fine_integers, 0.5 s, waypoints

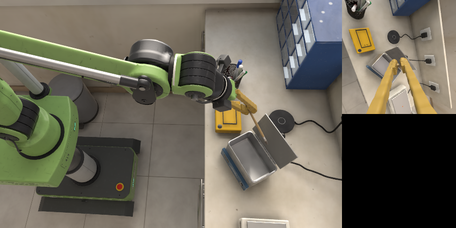R 824 -14 324, 57 11 -81, 82 -3 57, 5. Camera 672 -347 1000, -8 42 -90, 100 6 -7
82410,-1374,32367,19091,19106,7219,503

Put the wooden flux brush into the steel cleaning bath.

82697,-5372,25370,15024,21086,5429,0
